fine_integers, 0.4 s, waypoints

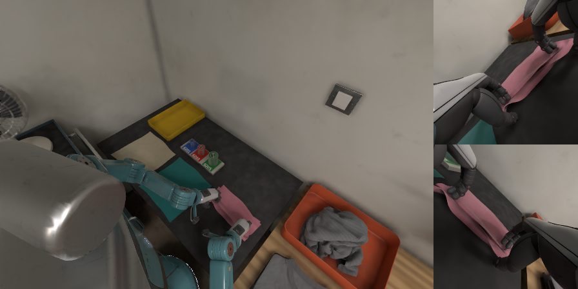R 465 -76 19, 15 3 -99, 97 19 16, 33, tips 15 23 125, 21 71 126, 4 71 125. L 440 95 19, 12 0 -99, -99 -1 -12, 30, tips 15 -24 125, 21 -69 125, 4 -70 125. Base. Camera 227 -239 903, 37 53 -76, 83 -56 1
46523,-7617,1915,19332,23368,1807,3262,1534,2301,12469,2089,7063,12565,432,7062,12533,43978,9514,1915,-21717,21447,-1291,3033,1499,-2414,12463,2107,-6925,12536,387,-6967,12536,0,0,0

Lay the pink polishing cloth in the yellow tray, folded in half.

46519,-7615,1824,19335,23372,1801,3410,1520,2147,12431,2092,7058,12567,431,7057,12537,43972,9503,1603,-21718,21449,-1288,3031,1579,-2426,12355,2107,-6857,12488,383,-6987,12466,15,5,1
